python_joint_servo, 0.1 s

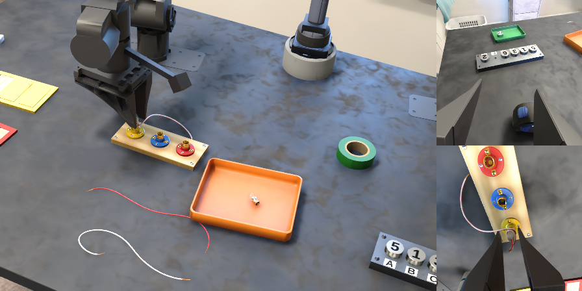R joints 4 -4 126 58 90 107, 311 -240 44, 0 -1 -100, 98 -21 0, 25. L joints -54 -28 164 20 27 105, 297 334 105, 83 -37 -42, -48 -86 -19, 75. Camera 1079 53 705, -74 -15 -66, -25 97 6
right.servo_j([0.076, -0.061, 2.195, 1.012, 1.578, 1.863])
right.gripper.move(0.025)
left.servo_j([-0.940, -0.492, 2.856, 0.355, 0.478, 1.830])
left.gripper.move(0.075)

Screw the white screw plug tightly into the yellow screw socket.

right.servo_j([0.069, -0.001, 2.137, 1.009, 1.580, 1.462])
